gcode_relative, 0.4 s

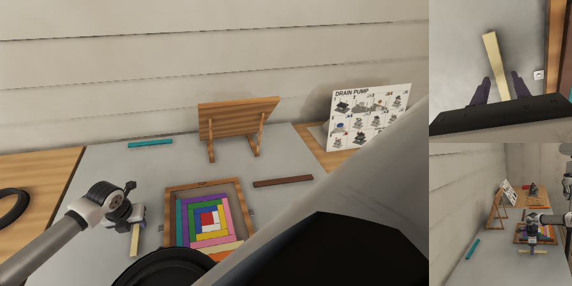R 555 72 23, 0 -1 -100, -40 -92 1, 46. Base. Camera 236 -44 658, 57 -38 -73, -56 -83 0

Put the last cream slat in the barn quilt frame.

G91 G1 X0.0 Y0.0 Z0.0 A0.0 B0.0 C0.0 S12.7
